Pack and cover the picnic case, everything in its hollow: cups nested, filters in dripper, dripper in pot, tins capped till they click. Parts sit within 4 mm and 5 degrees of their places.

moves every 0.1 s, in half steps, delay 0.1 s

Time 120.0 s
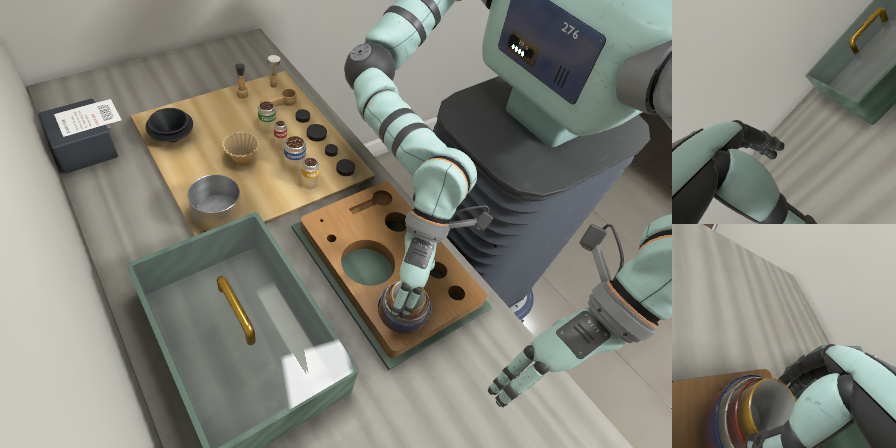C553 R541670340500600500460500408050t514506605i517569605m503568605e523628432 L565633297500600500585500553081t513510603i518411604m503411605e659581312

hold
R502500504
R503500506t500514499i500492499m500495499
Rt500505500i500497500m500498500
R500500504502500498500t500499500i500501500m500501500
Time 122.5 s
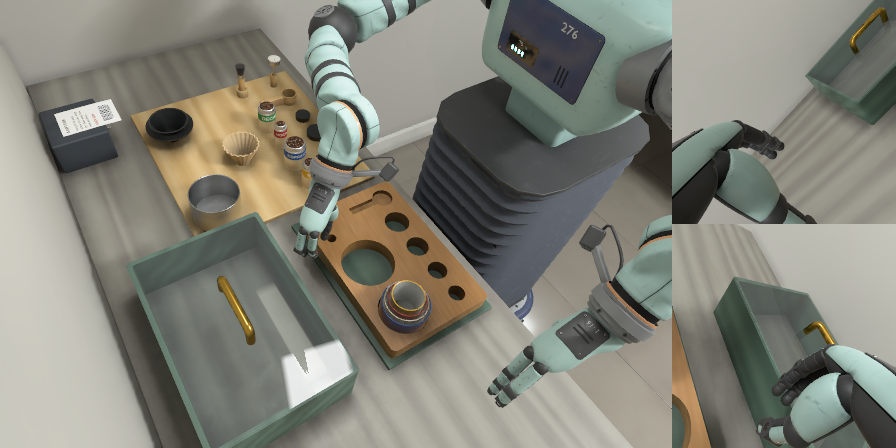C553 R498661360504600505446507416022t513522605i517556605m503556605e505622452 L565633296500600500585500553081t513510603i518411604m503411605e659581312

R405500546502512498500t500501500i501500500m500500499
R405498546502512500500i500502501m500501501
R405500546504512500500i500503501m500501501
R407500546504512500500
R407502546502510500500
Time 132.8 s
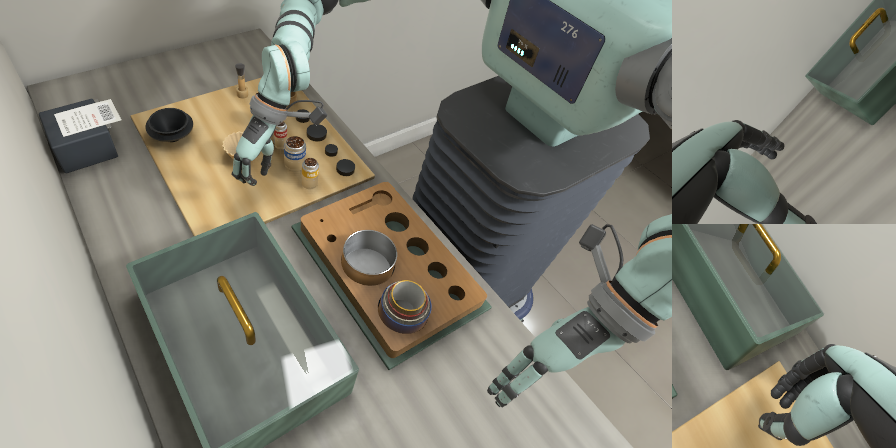C553 R470665401504600506430507428016t513525605i517553605m503553605e499620491 L565633297500600500585500553081t513510603i518411604m503411605e659581312

R425498576497512504500
R425498576496514502500
R424498574496514502500
R424500574497514504500
R424500574497514504500
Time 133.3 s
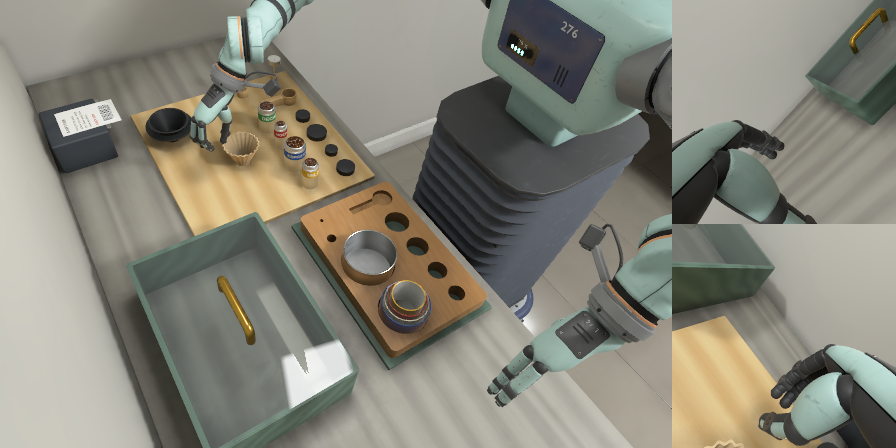C553 R448666422502600502422503438016t513525605i517553605m503553605e500617502 L565633297500600500585500553081t513510603i518411604m503411605e659581312

R424504574497512504500
R424506574497512504500
R428510571499510504500
R435514564498508502500
R453518546500504502500
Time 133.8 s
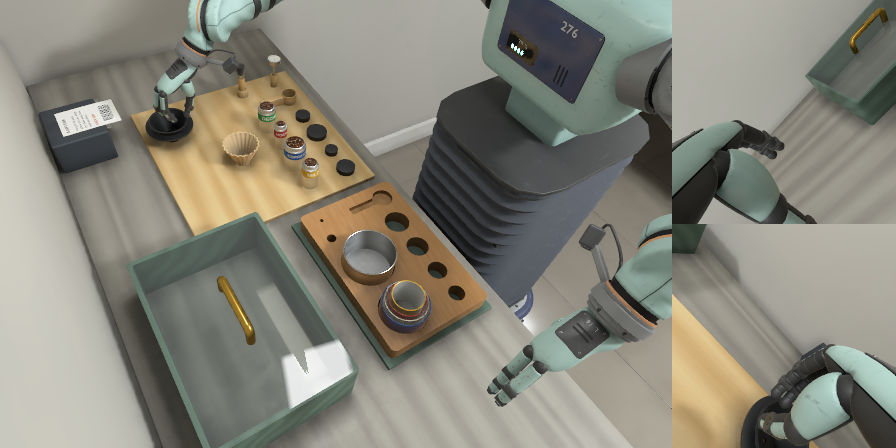C553 R427668442500600499416499446016t513525605i517553605m503553605e501617504 L565633297500600500585500553081t513510603i518411604m503411605e659581312

R473520527
R489512511
hold
hold
hold
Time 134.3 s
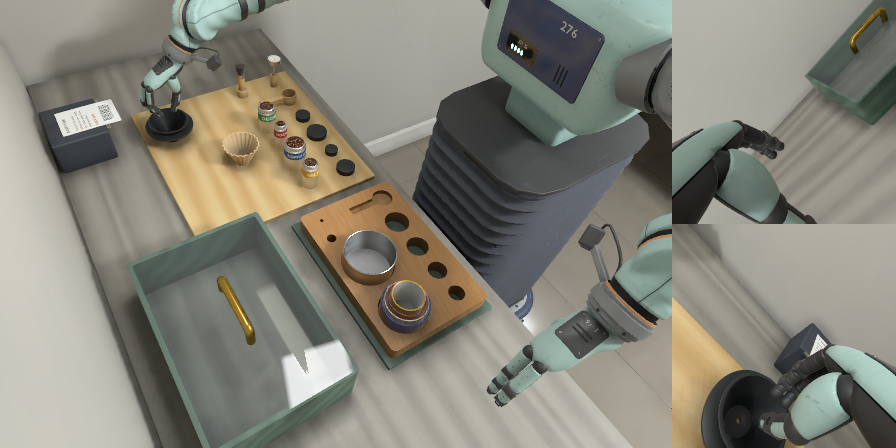C553 R421672447499600499415499447016t513525605i517553605m503553605e501619502 L565633297500600500585500553081t513510603i518411604m503411605e659581312

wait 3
R502496500
hold
R502496500
hold
hold
Rt499499500i500502501m500501500
Rt499492501i501511502m500506501
Rt499479502i502523502m501518502
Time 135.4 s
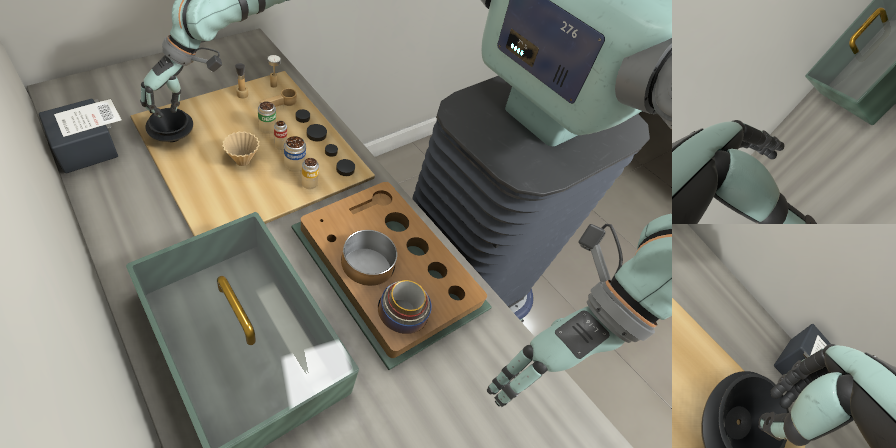C553 R421672446499600499415499447020t513523605i518556606m503555606e501619502 L565633297500600500585500553081t513510603i518411604m503411605e659581312

Rt500470500i502527500m501528501
Rt501472497i502525497m502529499
Rm501520498
Rm501510498
Rt500497499
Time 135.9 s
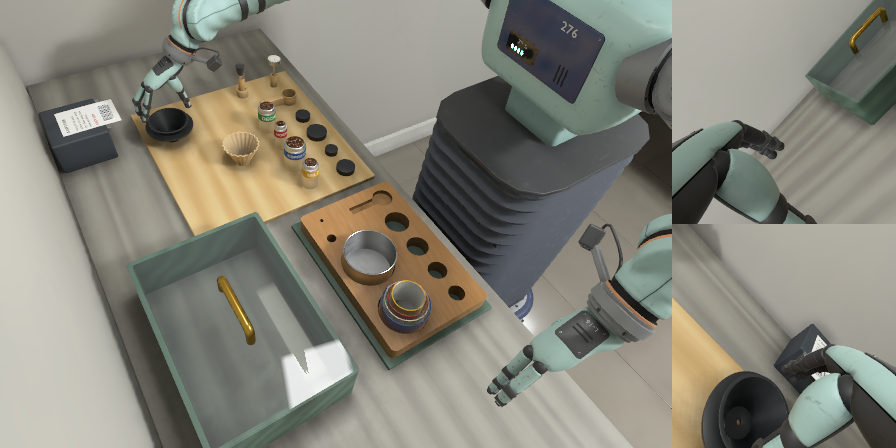C553 R421672446499600499415499447081t513490603i520588605m505588606e501619502 L565633297500600500585500553081t513510603i518411604m503411605e659581312

hold
R502506502
R502522502
R502528502
R502526502
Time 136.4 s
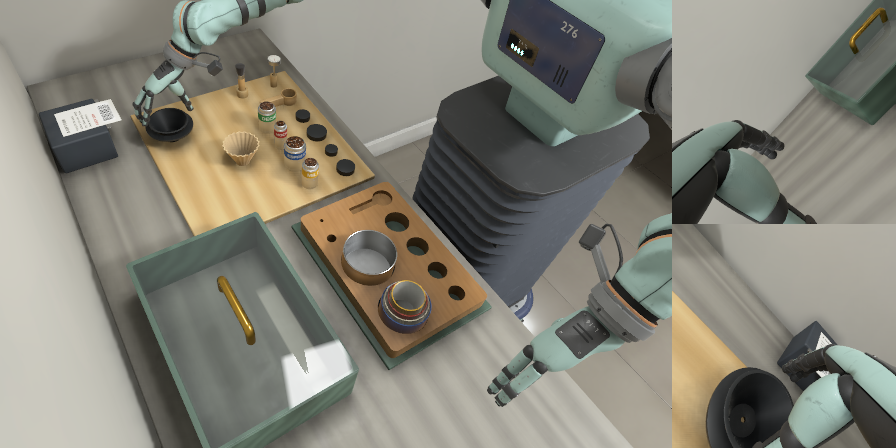C553 R421676447499600499415499447081t513489603i520589604m505590605e501621501 L565633297500600500585500553081t513510603i518411604m503411605e659581312

R502518502
hold
hold
Rt500508501i500498501m500497500
Rt500510501i500492501m500492500
Ri500489501m500489500
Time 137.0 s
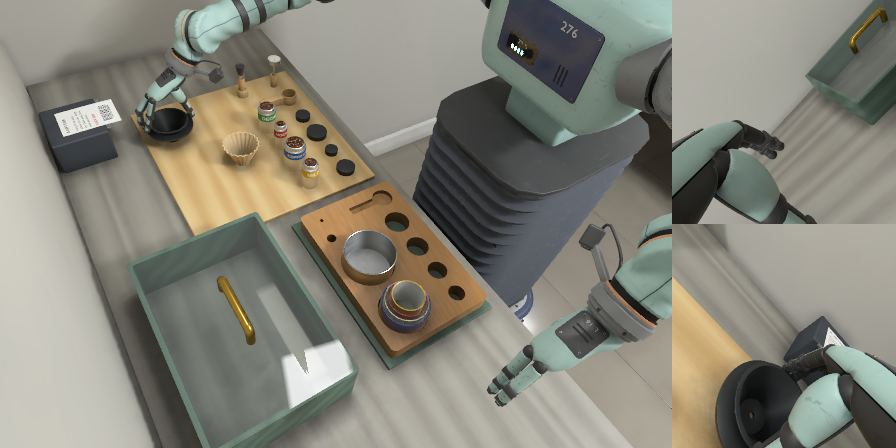C553 R421679447499600499415499447081t513493604i520588605m505588605e501622500 L565633297500600500585500553081t513510603i518411604m503411605e659581312

Rt500509502i500497501m500498501
Rt500524502i499491503m500493501
Rt501539499i498483504m500486501
Rt502541497i498478504m500482499
Rt503540496i498475504m500480499
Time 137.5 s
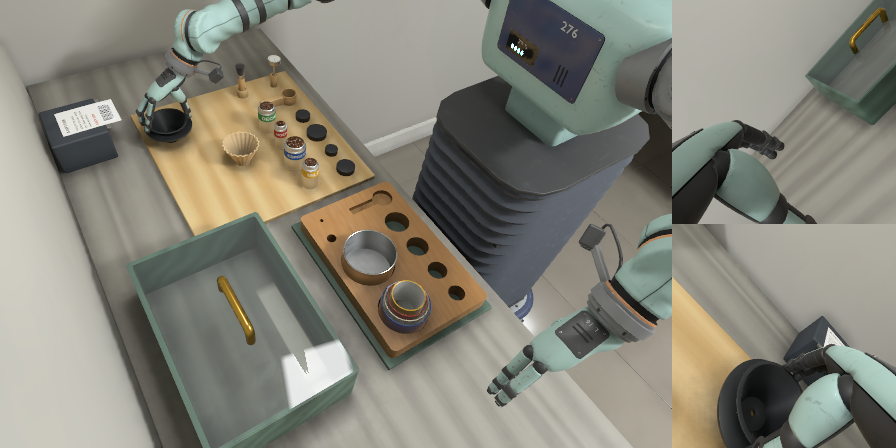C553 R421679447499600499415499447076t512498605i521589604m505585606e501622500 L565633297500600500585500553081t513510603i518411604m503411605e659581312

hold
hold
R502490502
R502484502
hold
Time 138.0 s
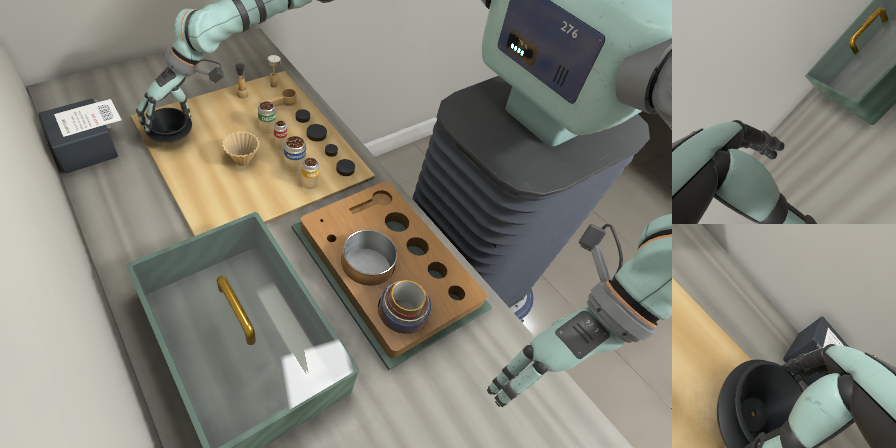C553 R421678447499600499415499447076t513498605i521588605m505585606e501621501 L565633297500600500585500553081t513510603i518411604m503411605e659581312

R502492500
hold
hold
R510478497498500500500
R521460487
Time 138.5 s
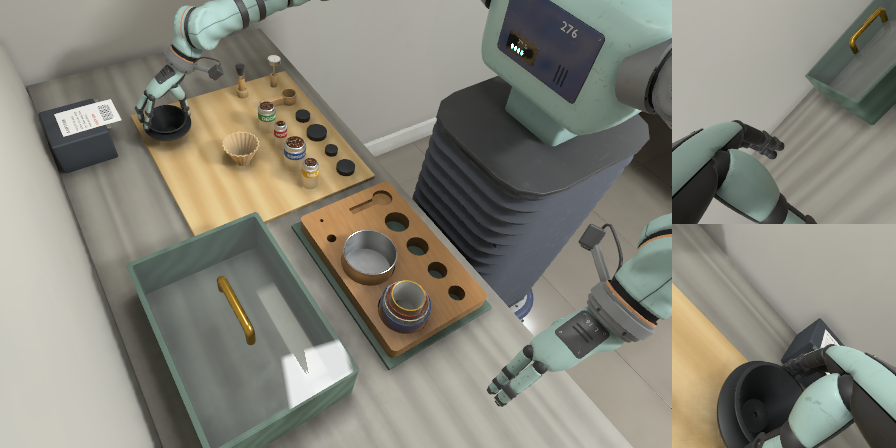C553 R422677446499600499415499447076t513498605i521588605m505585606e501620502 L565633297500600500585500553081t513510603i518411604m503411605e659581312

R543454471500496500500
R563454454500492500500
R578460442498490498500
R583468437498488498500e499488508
R585476437500486498500
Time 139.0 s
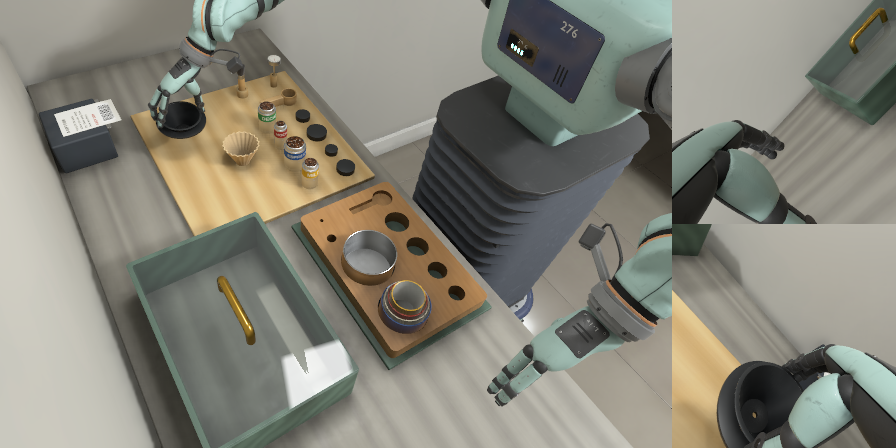C553 R437666435499600498418498442076t513498605i521588605m505585606e502616508 L565633297500600500585500553081t513510603i518411604m503411605e659581312

R587480437498486496500
R587482437498486496500
R587484435498486496500t501539496i497474504m501480499
R587486433498484496500
R587488435500484498500
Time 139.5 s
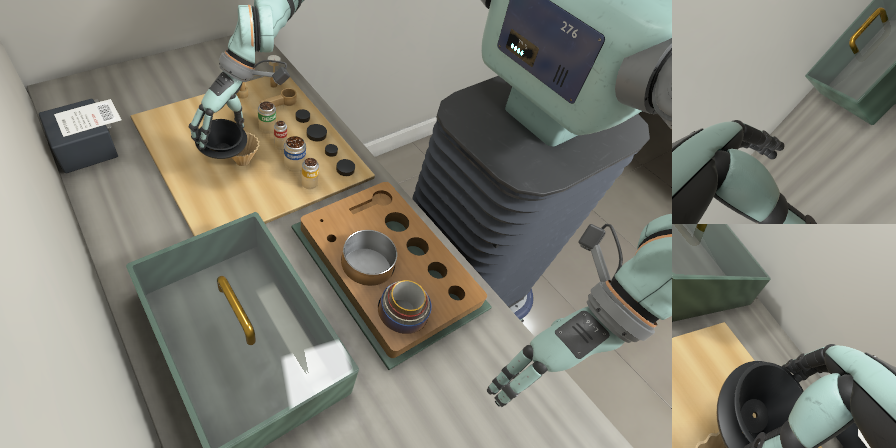C553 R460661417501600497426498432076t513498605i521588605m505584606e501617504 L565633297500600500585500553081t513510603i518411604m503411605e659581312

R587488437500486498500
R585486437498486498500
R585488437498486498500
R585486437498486496500
R585488437498486496500
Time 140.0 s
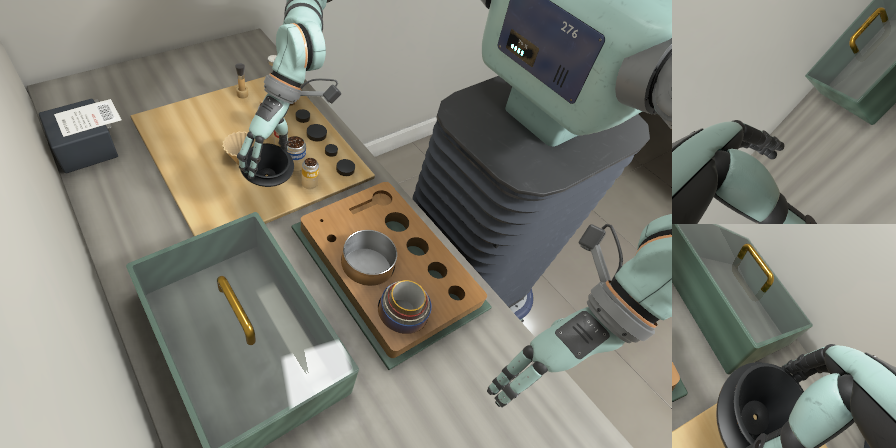C553 R484659399502600496436498423076t512498605i520588605m505584606e499621492 L565633297500600500585500553081t513510603i518411604m503411605e659581312

R585488437498486498500
R587490437498486498500
R585492437498486498500
R585494437498486498500
R583496439498488498500t503540496
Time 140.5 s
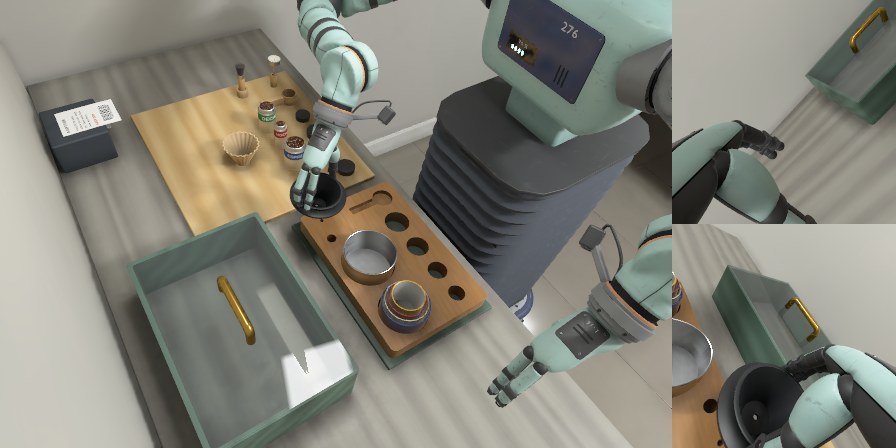C553 R508657380504600495447498415076t512498605i520588605m505584606e501625472 L565633296500600500585500553081t513510603i518411604m503411605e659581312

R582502442498490498500
R574508447
R552516463500496500500
R530518480
R513510494
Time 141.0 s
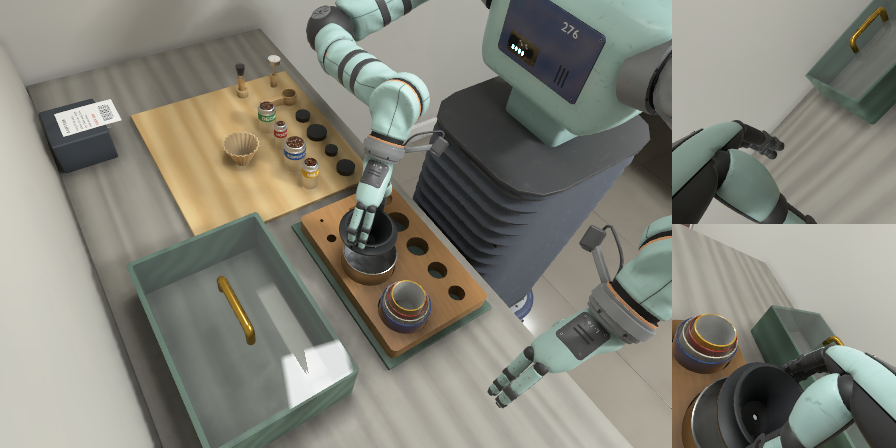C553 R526660366505600495453499412076t512498605i520588605m505584606e506628457 L565634296500600500585500553081t513510603i518411604m503411605e659581312

R504500501
hold
hold
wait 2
R500498504
R499498506
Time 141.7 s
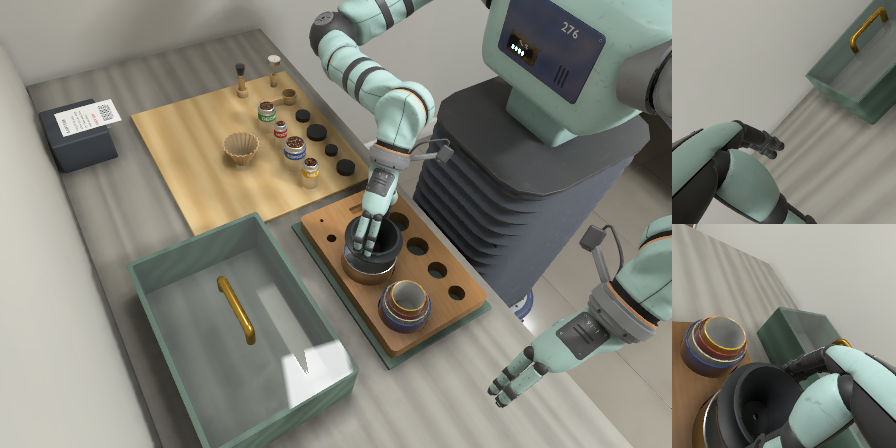C553 R527661365506600495453498412076t512498605i520588605m505584606e507629457 L565633296500600500585500553081t513510603i518411604m503411605e659581312

hold
hold
hold
R500512502496500497500t504540496i496474504m502481499
R500530504493500493500
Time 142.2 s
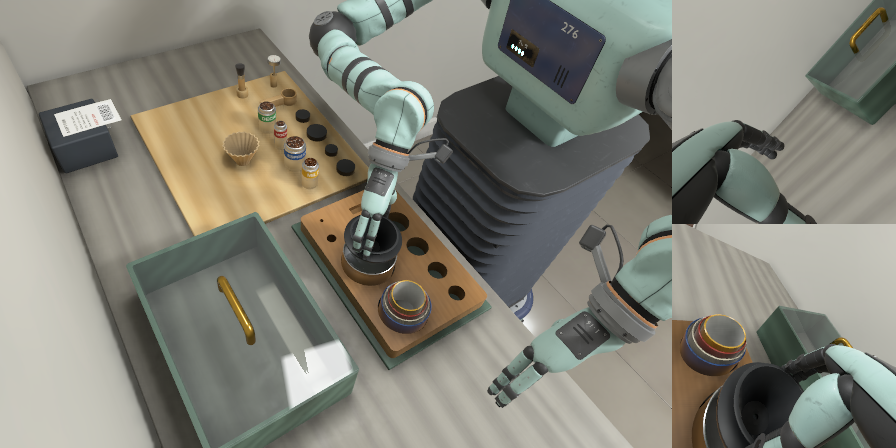C553 R527663366507600494453498412076t513498605i520588605m505584606e507630458 L565633296500600500585500553081t513510603i518411604m503411605e659581312

R500534504495502495500
R500530504
R502520504
R502510502
R500504500
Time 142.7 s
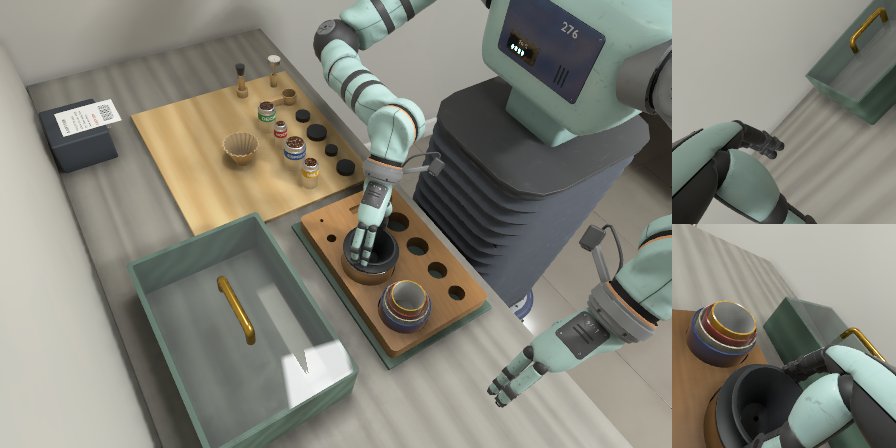C553 R527670366509599492452497412076t514497605i520587605m505583606e509635460 L565633296500600500585500553081t513510603i518411604m503411605e659581312

R500502498t501541495i497475503
hold
hold
hold
hold
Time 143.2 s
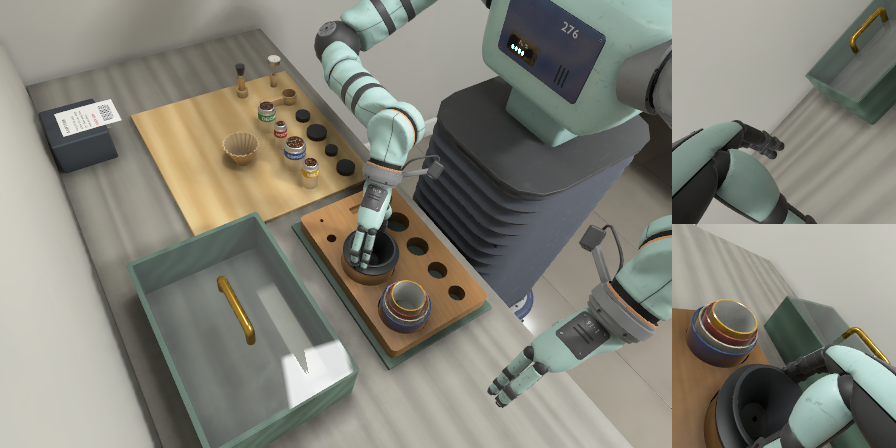C553 R527671365509599492452497412075t513497604i519586605m505582606e509635460 L565633296500600500585500553081t513510603i518411604m503411605e659581312

R498498500
R498498498t501532499i498483503m501487499
Rt500511501i499495501m500496500
Rt500501500i500501500m500501500
Rt500499500i500502499m500502500
Rm500502500
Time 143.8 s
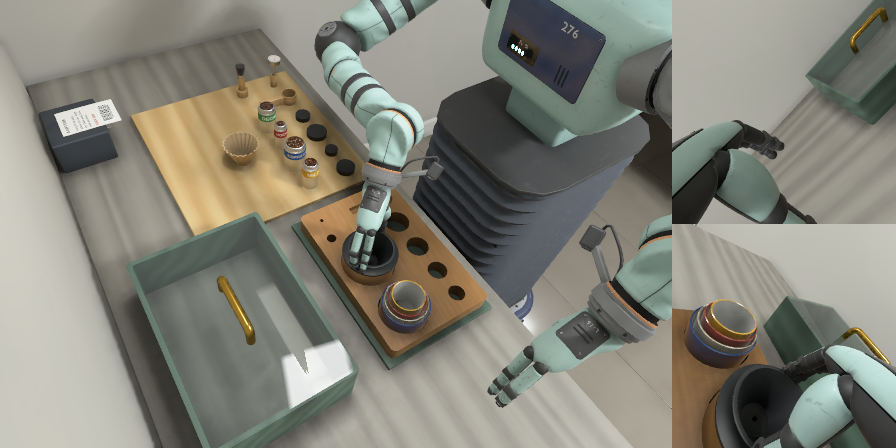C553 R527671365509599492452497412079t513495604i520587605m504584606e509635460 L565633296500600500585500553081t513510603i518411604m503411605e659581312

Rt500499500m500502500
Rt501496500m501503500
Rt501496499i500502499m501503499
Rt501496499i500503499m501503499
Rt500499499i500505498
Rt500501500
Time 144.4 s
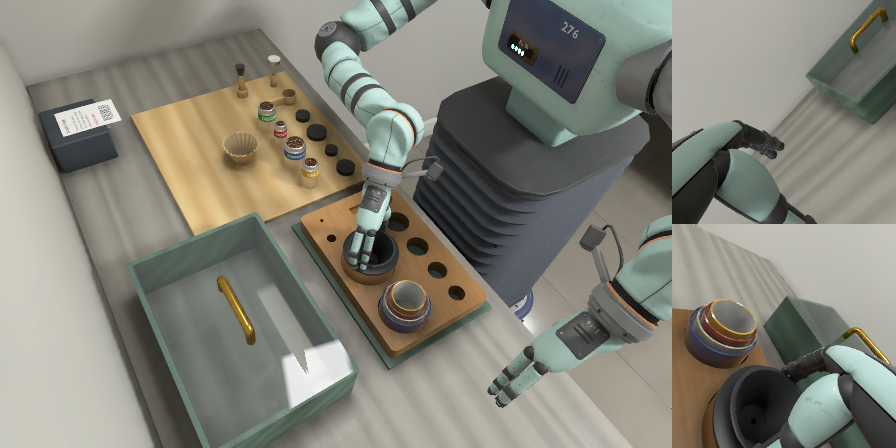C553 R527671365509599492452497412081t513488602i519587605m506589605e509635459 L565633296500600500585500553081t513510603i518411604m503411605e659581312

Ri501503499m500501500
hold
hold
Ri500501500
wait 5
R500494502
R500482504
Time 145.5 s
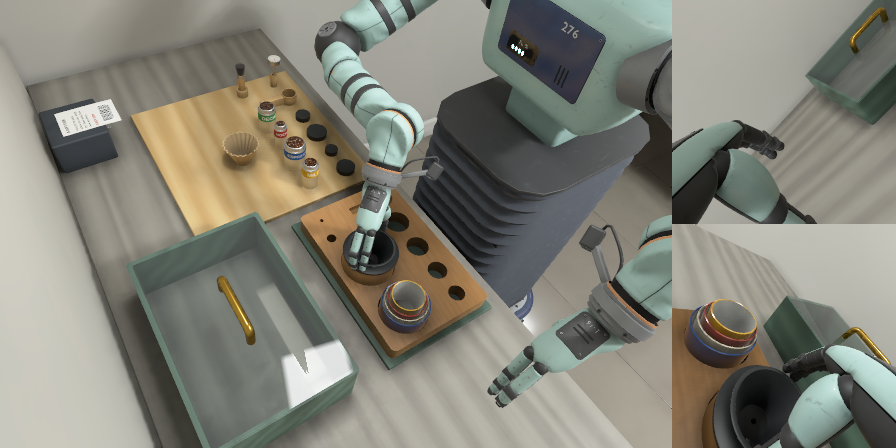C553 R527671365509599492452497412081t513490603i520589604m506589605e509635459 L565633296500600500585500553081t513510603i518411604m503411605e659581312

R497470508
R482468520
R466472536500502500500
R447480557502508502500
R434486573504512501500
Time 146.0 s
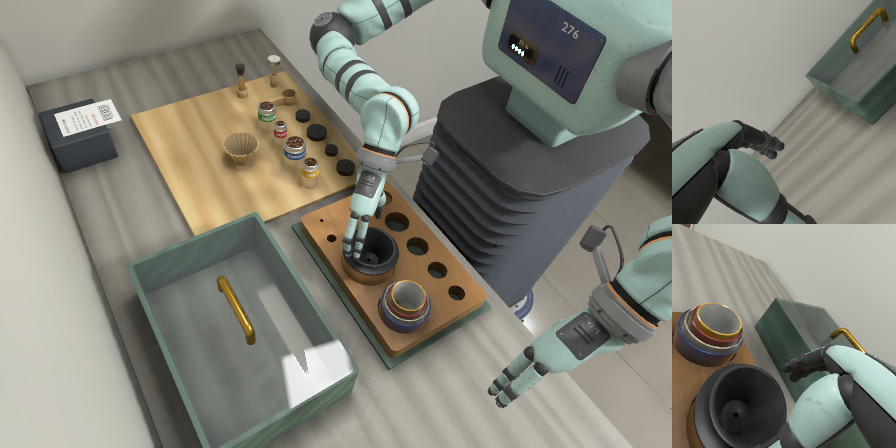C553 R521665370509599492451497413081t513490603i520589604m506589605e505631467 L565633296500600500585500553081t513510603i518411604m503411605e659581312

R429490577504512501500e477476575
R427494577504512503500e481474575
R425496578504514503500
R425498578504514503500
R427500577504514503500
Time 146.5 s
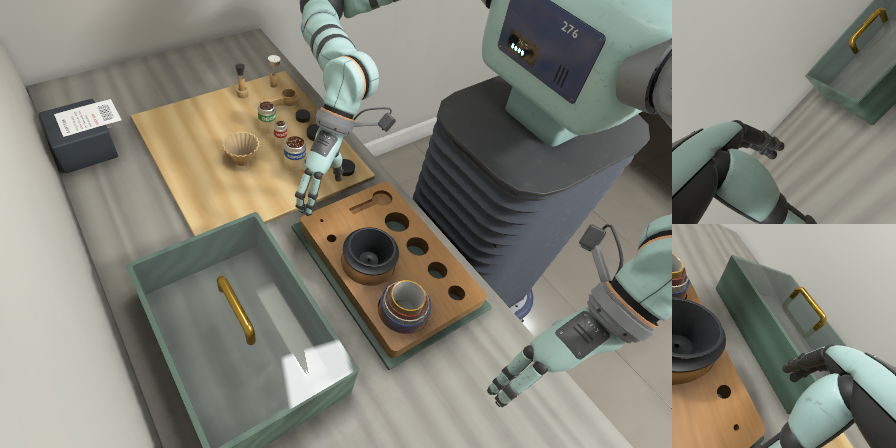C553 R500663391505600494440499420081t513490603i520589604m506589605e500625489 L565633296500600500585500553081t513510603i518411604m503411605e659581312

R427500577504514503500
R427500577504512503500
R427504577504512503500
R427506577504514503500
R427508577504514503500
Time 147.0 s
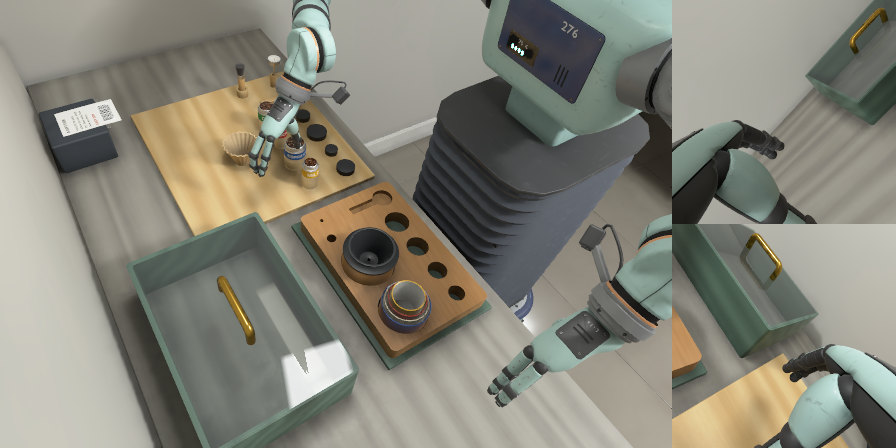C553 R479665413502600498431500428081t513490603i520589604m506589605e502618507 L565633297500600500585500553081t513510603i518411604m503411605e659581312

R432512573502512502500
R438516566502508502500
R454520550502504502500
R474522531500502502500
R488512514
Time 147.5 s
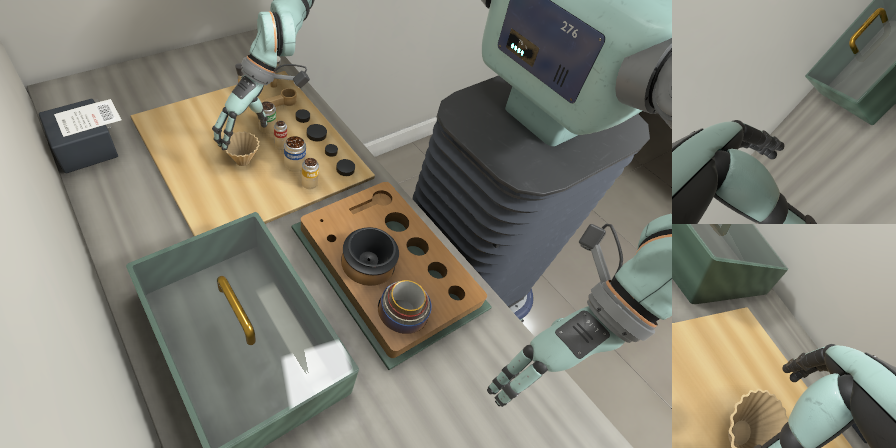C553 R463670430500600500426500433081t513490603i520589604m506589605e505616515 L565633297500600500585500553081t513510603i518411604m503411605e659581312

R499502504
hold
hold
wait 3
R502496500
hold
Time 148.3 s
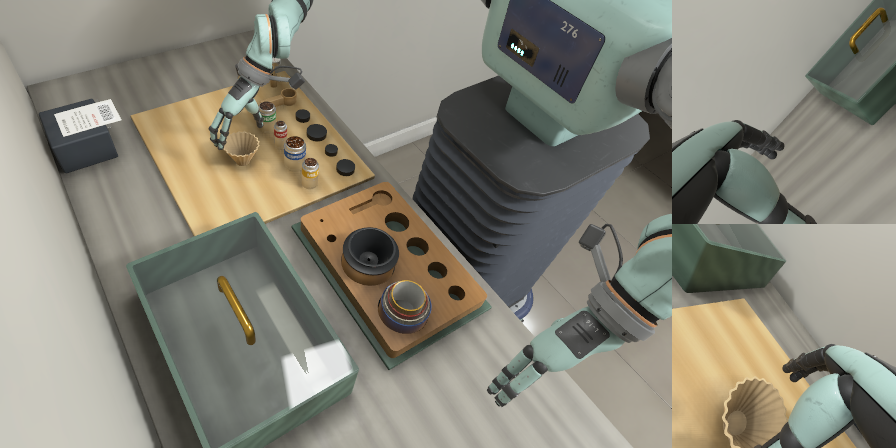C553 R462671431500600500425500433081t513490603i520589604m506589605e505616515 L565633297500600500585500553081t513510603i518411604m503411605e659581312

R502498500
hold
hold
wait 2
Re508530497
Re521566493
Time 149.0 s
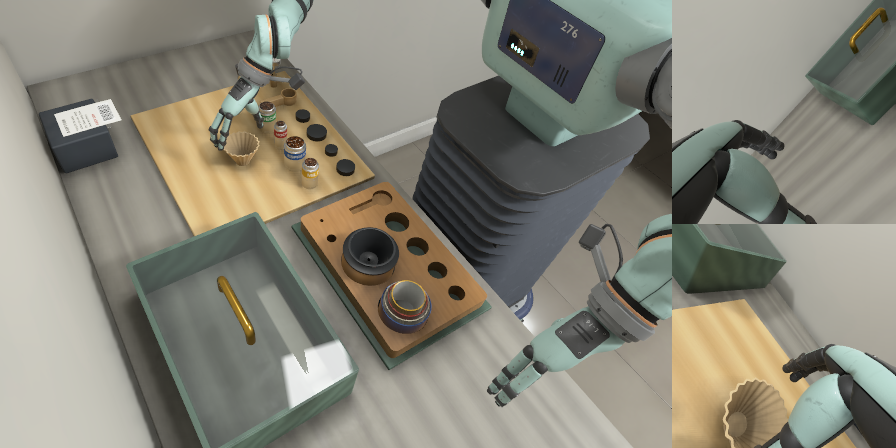C553 R462671430500600500425500433081t513490603i520589604m506589605e506619515 L565633297500600500585500553081t513510603i518411604m503411605e659581312

R502496500e532586484
Re537592473
Re542592463
Re547590452
Re549586438
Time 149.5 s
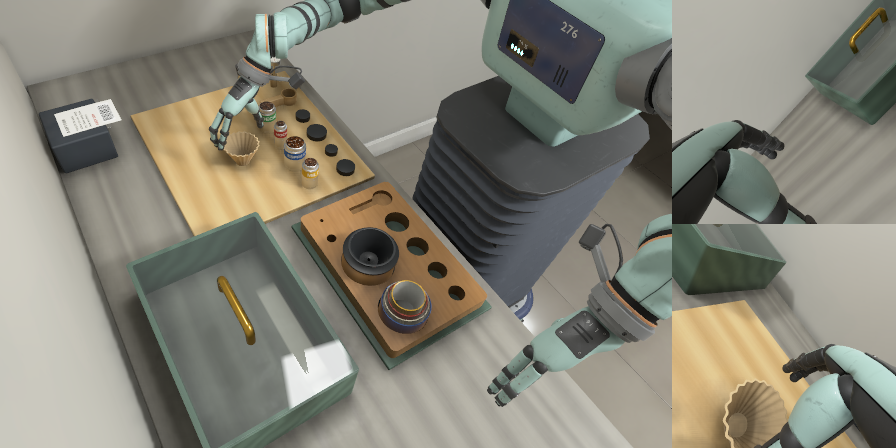C553 R462671430500600499426500433081t513490603i520589604m506589605e517643508 L565633297500600500585500553081t513510603i518411604m503411605e659581312

Re551580425
R500498502e552568415
Re551556405
Re550544397
Re547530391
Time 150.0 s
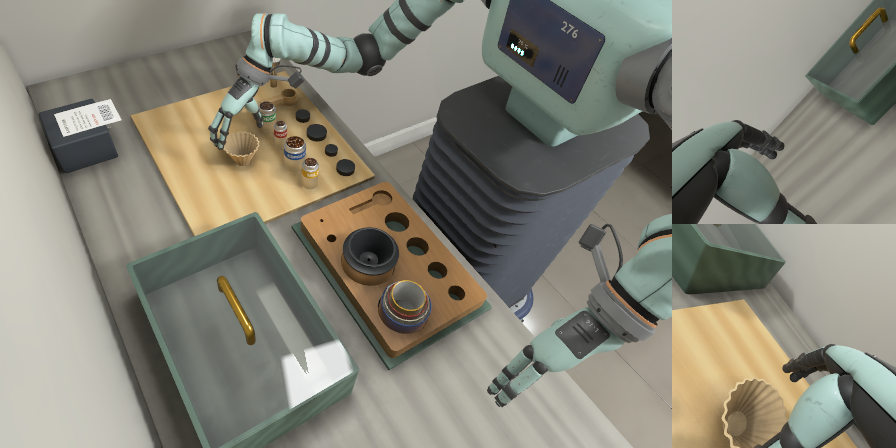C553 R462671431500600499425500433081t513490603i520589604m506589605e531661485 L565633297500600500585500553081t513510603i518411604m503411605e659581312

R502496498e534514413
Re515504458
R502496500
hold
R500496502
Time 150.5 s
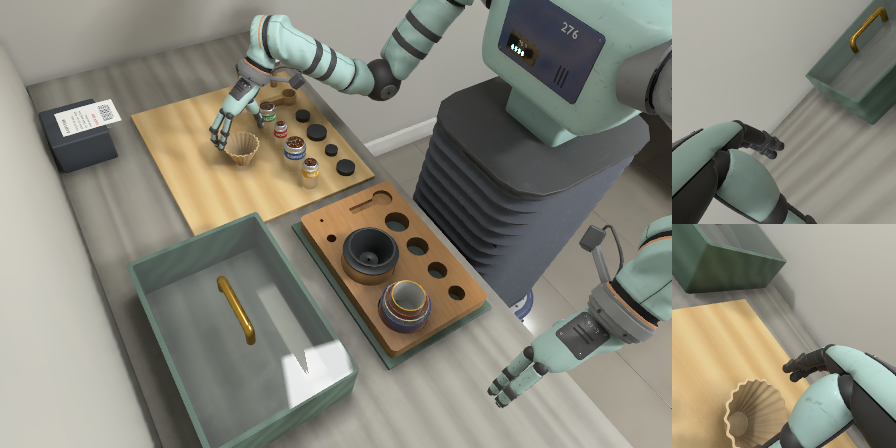C553 R462671430500600500425500433081t513490603i520589604m506589605e536663473 L565633297500600500585500553081t513510603i518411604m503411605e659581312

hold
hold
hold
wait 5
R500512502e496500517
R498526502e494500533
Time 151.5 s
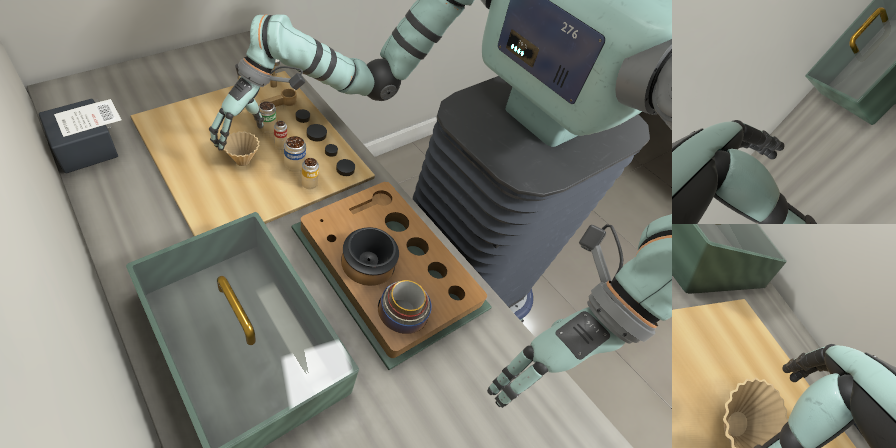C553 R462672430500600500425500433081t513490603i520589604m506589605e536663475 L565633296500600500585500553081t513510603i518411604m503411605e659581312

R499526504500500500500e497500525
R500520504
R500510502
hold
hold
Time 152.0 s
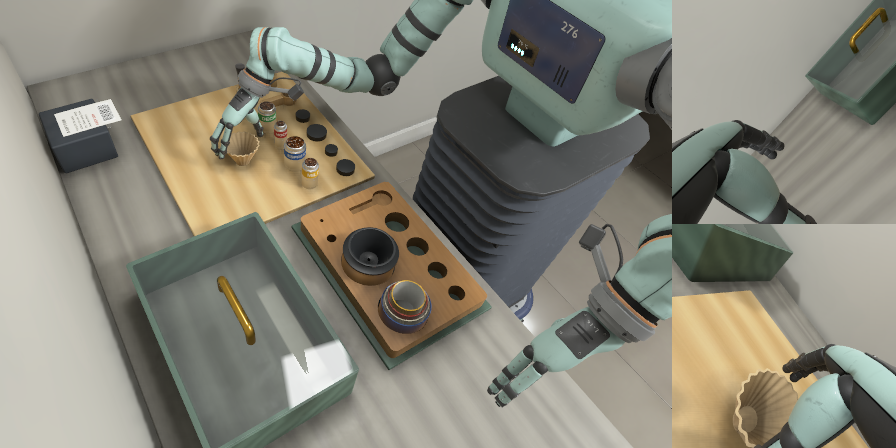C553 R462677430500600500425500433081t513490603i520589604m506589605e536663479 L565633296500600500585500553081t513510603i518411604m503411605e659581312

Rt500509502i500494501m500498500
Ri500492501m500495500
Ri500493501
Ri500496500m500496500
Rt499501500i500499500m500496500
Rm500495500
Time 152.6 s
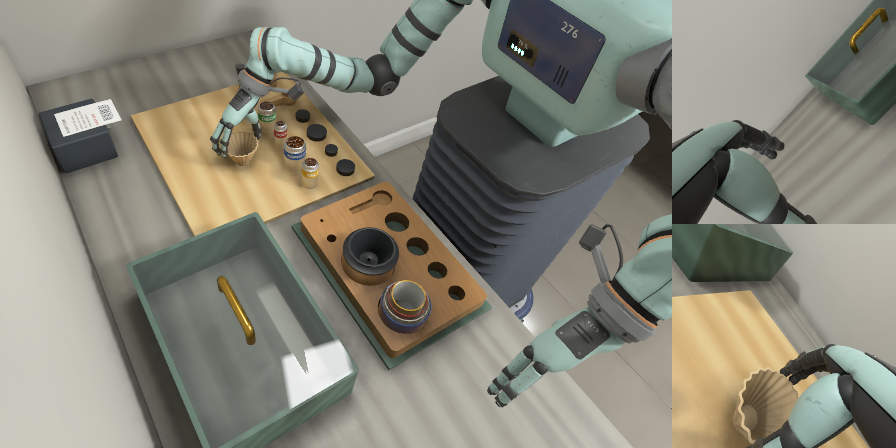C553 R462677430500600500425500433074t513497604i520582605m505584605e536663479 L565633297500600500585500553081t513510603i518411604m503411605e659581312

Rt500504501i500498501m500499500
Rt501509501i500495501m500499500
Rt501510501m500499500
Ri499494501m500497500
hold
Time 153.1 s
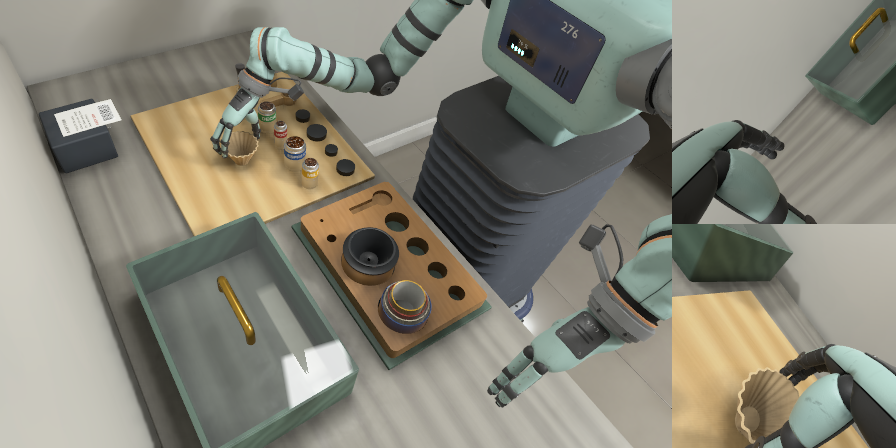C553 R462677430500600500425500433071t513499605i520582605m505582605e536663479 L565633297500600500585500553081t513510603i518411604m503411605e659581312

hold
R504484498
R511468493
R529460474500498500500e488494501
R547458454500494500500e490494499
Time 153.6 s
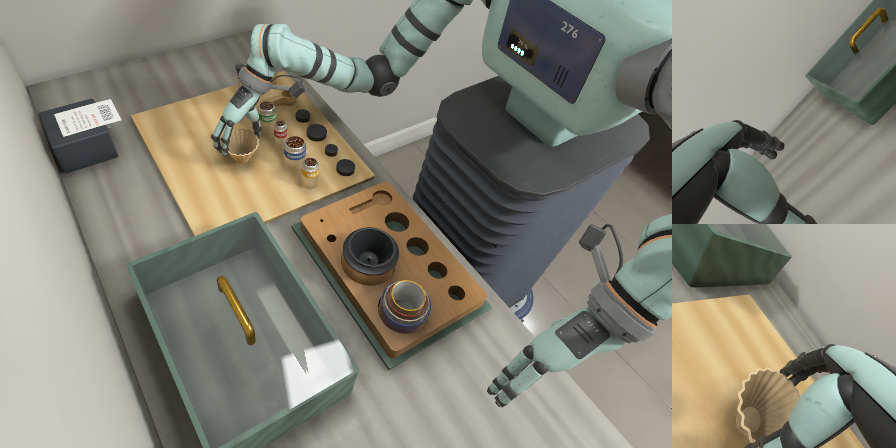C553 R464673428500600500426500433071t513499605i520582605m505582605e535663478 L565633297500600500585500553081t513510603i518411604m503411605e659581312

R559462442498490498500e491496495
R569464435498488498500e494496487
R572468431498488498500e492494485
R574472429498488498500e494492481
R572476431498486498500e487490479
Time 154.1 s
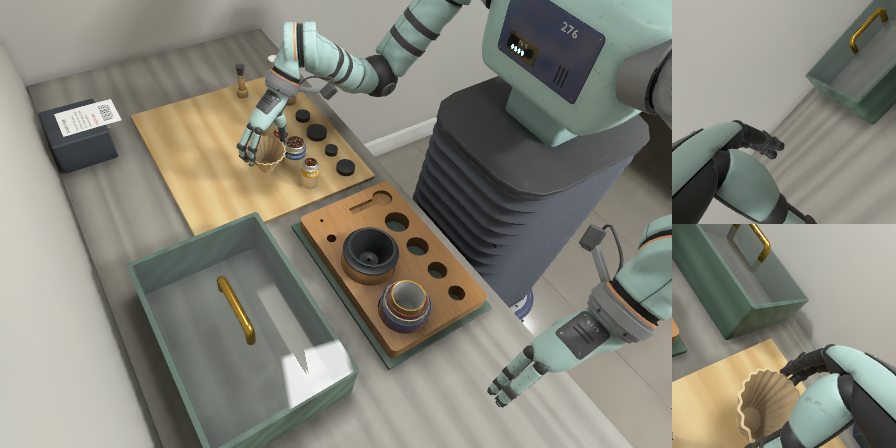C553 R481664411500600499432499426071t513499605i520582605m505582605e534662474 L565633296500600500585500553081t513510603i518411604m503411605e659581312

R572476431498486496500e487490473
R574476429498486496500e482486472
R574476429496486499500e477478473
R574478430496488499500e480478468
R574480430498488496500e481476460
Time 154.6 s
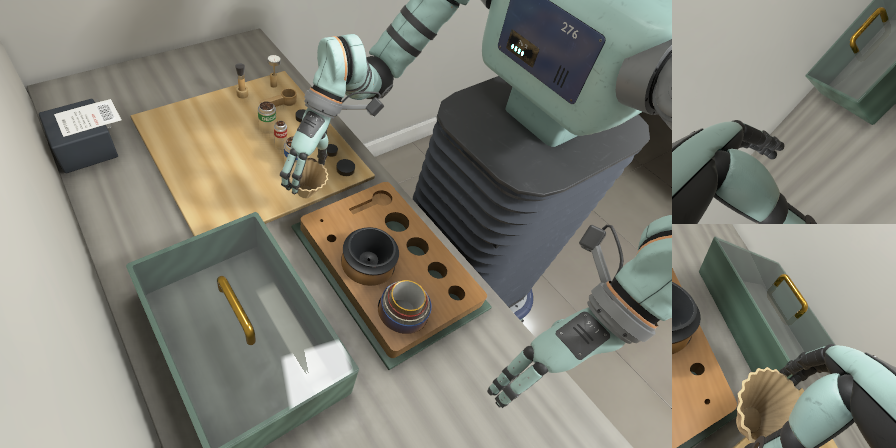C553 R501658390501600498442499419071t513499605i520582605m505582605e529657467 L565633296500600500585500553081t513510603i518411604m503411605e659581312

R574482429498486496500e469466461
R574484429498486498500e467460460
R570488433498488498500e473460457
R565492438496492499500e479462456
R547500456496496499500e484470470
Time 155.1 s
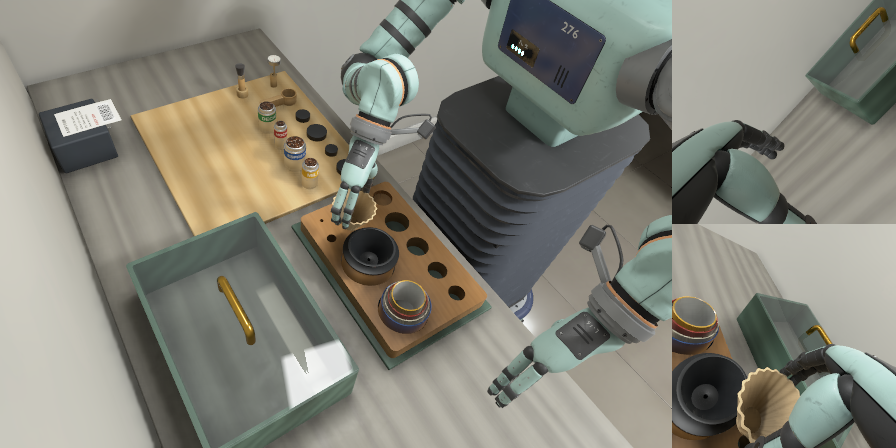C553 R522655370502600497451498413071t513499605i520582605m505582605e522647454 L565634296500600500585500553081t513510603i518411604m503411605e659581312

R527506475498498498500e494484483
R513504490
hold
hold
hold
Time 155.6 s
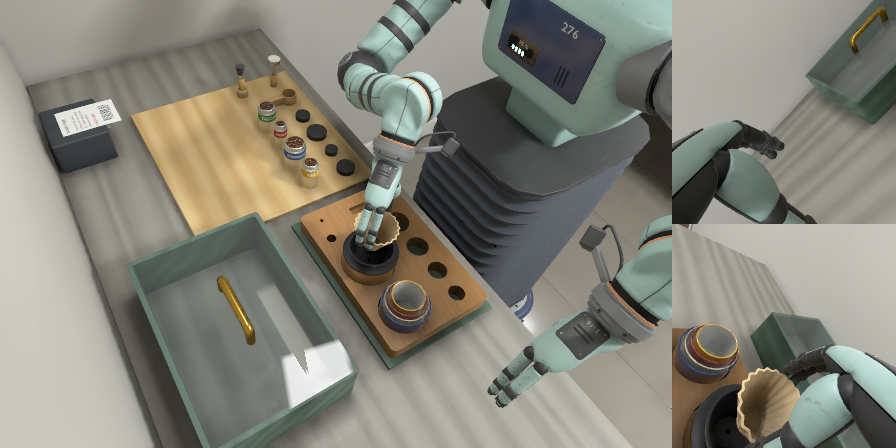C553 R527656365503600496453498412071t513499605i520582605m505582605e522645452 L565633296500600500585500553081t513510603i518411604m503411605e659581312

hold
hold
R499496504
hold
hold
R500498502
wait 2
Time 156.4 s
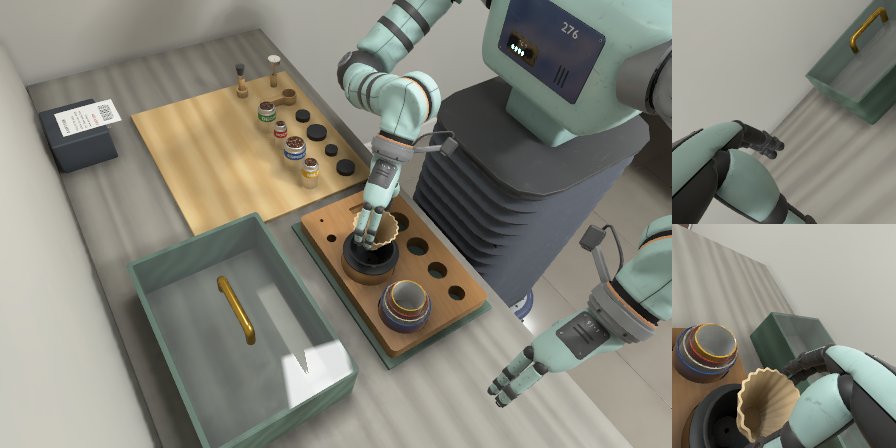C553 R527656365503600496453498412071t513499605i520582605m505582605e521645453 L565633296500600500585500553081t513510603i518411604m503411605e659581312

R502502504498500496500
R502510504495500495500
R500522502498500496500
R500532502
R502536502
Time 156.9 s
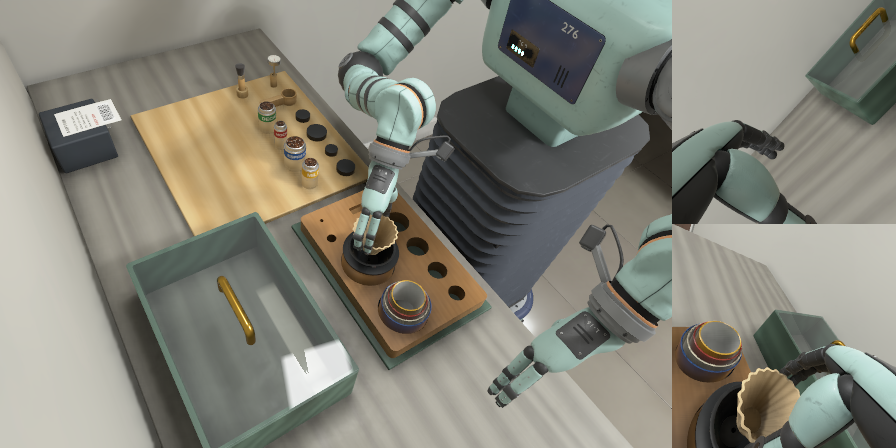C553 R527661365506600494452498412071t513499605i520582605m505582605e522648455 L565633296500600500585500553081t513510603i518411604m503411605e659581312

R502534504
R500526504
R500514502
R500506502
hold
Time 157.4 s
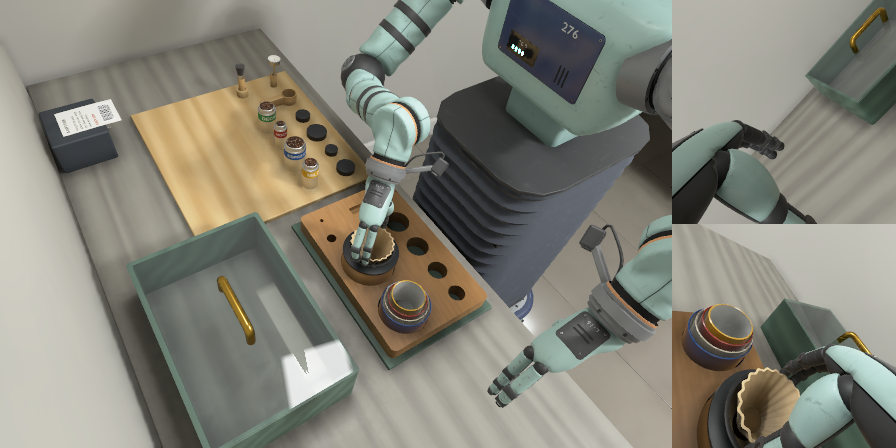C553 R527668365506600494452498412071t513499605i520582605m505582605e524650457 L565633296500600500585500553081t513510603i518411604m503411605e659581312

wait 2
Rt500504500i500497500m500499500
Rt500499500i500499500m500499500
Ri500501500m500501500
Rt500499500i500502500m500502500
Rt500499500i500503500m500503500
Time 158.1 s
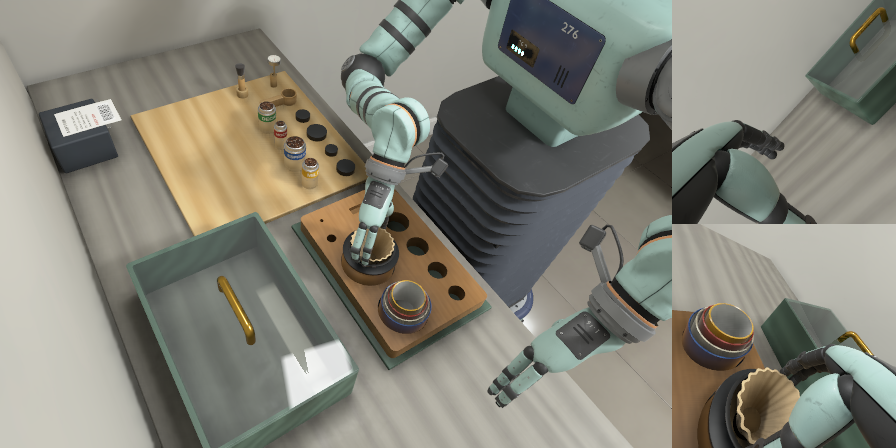C553 R527668365506600494452498412074t513497604i520583605m505582605e524650457 L565633296500600500585500553081t513510603i518411604m503411605e659581312

Rt500498500i500503500m500504500
Rt500495500i500503500m500505500
Rm500503500
Rt500497500
hold
R501490506
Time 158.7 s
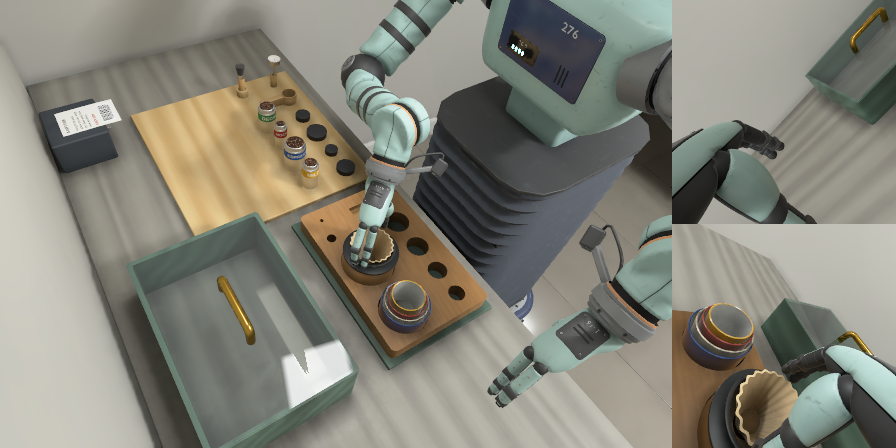C553 R527668365506600494452498412081t513491604i520588605m505588605e524650457 L565633296500600500585500553081t513510603i518411604m503411605e659581312

R499478508
R495472523500498500500t500505501i500495501m500495500
R484474546t500511501i500489501m500489500
R474482570500496500500i500489500m500488500
R469488588500490502500t500510500i500490499m500489500
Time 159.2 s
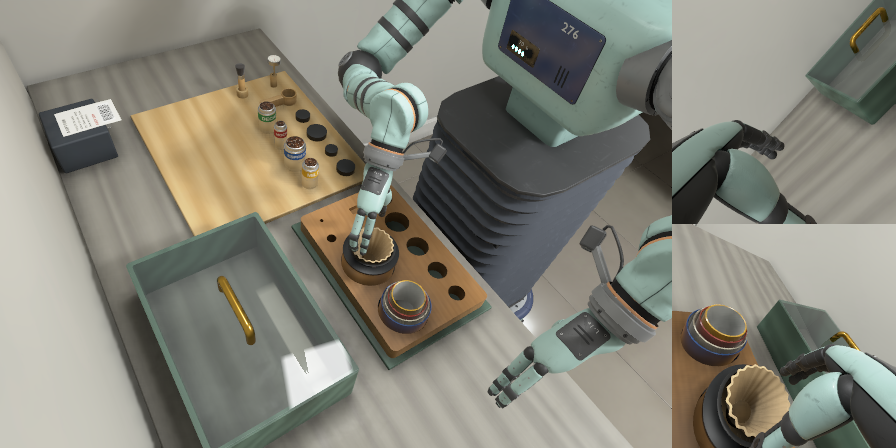C553 R524663372506600494454498411071t512497605i520579606m505581605e520650465 L565634296500600500585500553081t513510603i518411604m503411605e659581312

R466494599502488502500i500498500m500495500
R464500601502488502500i500497500m500496500
R464504601502488502500t500501498
R466504599504488501500t500496500i500496500m500497500
R466504599502488502500t500500499i500499500m500499500
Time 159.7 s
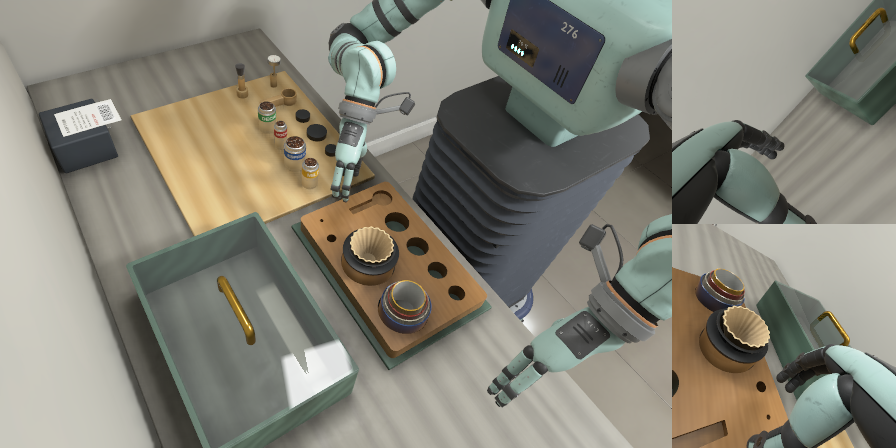C553 R515663398504600495464497407054t513506605i520572605m505572605e517648493 L565633297500600500585500553081t513510603i518411604m503411605e659581312

R464506599502488500500t500502500m500499500e515482603
R464508601502488502500t500508500i500498500m500498500
R464510601502488502500t500501500i500500499m500501500
R466508599502490502500i500501500
R464508599502490502500t500498500i500501500e534466582
